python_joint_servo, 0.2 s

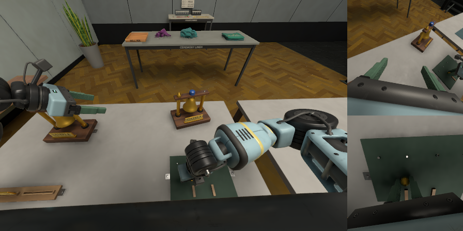R joints 95 28 -103 130 -115 85 94, 293 -84 842, 1 -1 -100, 19 -98 1, 23. L joints 56 62 -16 125 -97 70 -1, 487 261 1087, 53 -55 -64, -72 -70 1, 90. Torso joints 450. Base. Camera 167 -4 1363, 67 -3 -74, -4 -100 0
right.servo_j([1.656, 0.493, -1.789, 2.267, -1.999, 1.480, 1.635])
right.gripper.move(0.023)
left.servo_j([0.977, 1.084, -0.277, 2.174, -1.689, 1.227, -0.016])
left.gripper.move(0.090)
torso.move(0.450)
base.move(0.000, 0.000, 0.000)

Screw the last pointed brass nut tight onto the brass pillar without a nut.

right.servo_j([1.669, 0.495, -1.773, 2.281, -1.976, 1.492, 1.640])
right.gripper.move(0.018)
